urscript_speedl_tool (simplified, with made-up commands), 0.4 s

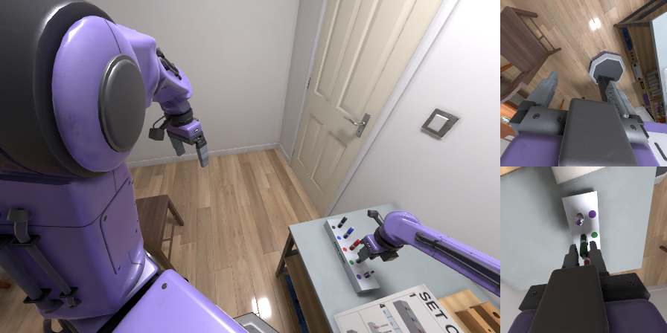R 417 639 223, 0 100 0, -99 0 -14, 24. L -185 336 412, 0 100 0, 86 0 -51, 94. Base. Camera 759, 0 68 73, 100 0 0

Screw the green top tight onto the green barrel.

right: speedl(in_tool([0.000, 0.000, 0.000, 0.00, 0.00, -0.01]), a=5)
right: rq_move(206)
left: speedl(in_tool([0.000, 0.000, 0.000, 0.00, 0.00, 0.00]), a=5)
left: rq_move(0)
set_base([0.000, 0.000, 0.000])
